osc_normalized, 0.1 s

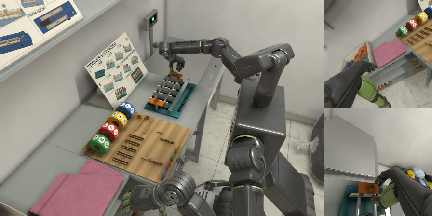R 476 -496 885, 0 0 -100, -52 -86 0, 32, tips 14 23 124, 24 70 125, 7 70 126, -10 41 65, -21 39 59. L 311 438 1020, -1 0 -100, -100 0 1, 96, tips 15 12 123, 21 -106 124, 4 -106 125, -13 -107 122, -28 -104 102. Base. Camera 147 783 1792, 23 -70 -68, -95 -31 0

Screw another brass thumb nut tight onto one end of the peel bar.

[0.016, 0.128, 0.027, -0.001, -0.001, 0.070, 0.34, 0.000, 0.000, 0.000, 0.000, 0.000, 0.000, 0.000, 0.000, 0.000, 0.000, 0.000, 0.000, 0.000, 0.000, 0.000, 0.000, 0.000, 0.000, 0.000, 0.000, 0.000, -1.00, 0.000, 0.000, 0.000, 0.000, 0.000, 0.000, 0.000, 0.000, 0.000, 0.000, 0.000, 0.000, 0.000, 0.000, 0.000, 0.000, 0.000, 0.000]
